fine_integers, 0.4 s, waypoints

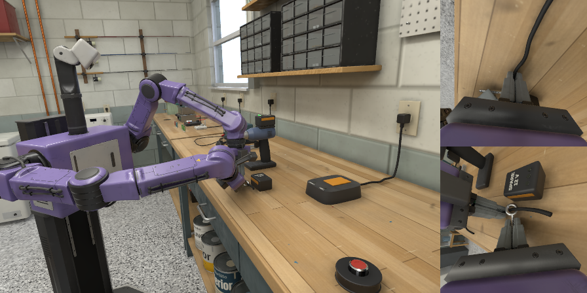R 594 175 26, -8 77 -64, 79 -34 -51, 6. L 571 239 17, 9 -10 -99, 50 86 -4, 6. Camera 937 -610 383, -44 86 -25, 89 44 -6
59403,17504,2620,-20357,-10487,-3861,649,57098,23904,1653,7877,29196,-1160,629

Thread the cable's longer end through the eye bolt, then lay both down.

59400,17497,2651,-20369,-10388,-3807,2897,57094,23861,1667,7886,29196,-1162,3186
